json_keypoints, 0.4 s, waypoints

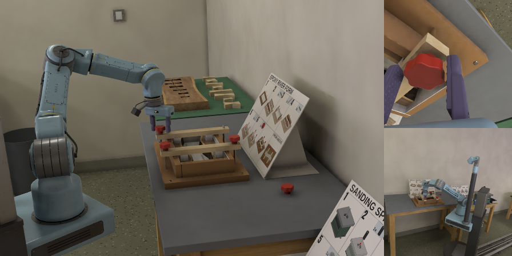R 545 138 114, 0 0 -100, -36 93 0, 52. Base. Camera -559 -1313 693, 63 71 -31, 74 -67 -5
{"arm": {"points": [545.1, 138.3, 233.6, 558.4, 105.1, 113.6, 532.4, 171.9, 113.7]}, "base": [0.0, 0.0, 0.000]}

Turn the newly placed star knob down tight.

{"arm": {"points": [531.9, 129.4, 233.8, 563.2, 112.1, 113.8, 500.8, 147.6, 113.9]}, "base": [0.0, -0.1, 0.000]}
